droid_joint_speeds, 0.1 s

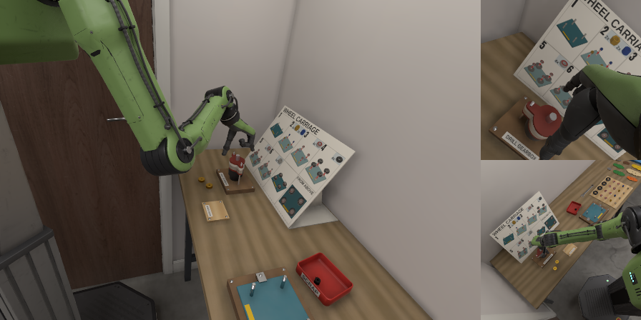R joints 0 25 109 -80 45, 470 -339 138, 0 1 -100, 78 -62 0, 71, tips 15 -12 123, 16 105 124, 6 43 75, -10 40 66. Torso joints 902. Base. Camera -287 -607 533, 83 28 -47, 38 -92 12

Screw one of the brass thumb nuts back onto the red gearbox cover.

[-0.31, 0.10, 0.38, -0.04, 0.04, 0.44, 0.000, 0.030, 0.000, 0.000, -0.030, 0.000, 0.000, 0.000, 0.000, 0.000, 0.000, 0.000, 0.000, 0.000, 0.000, 0.00]
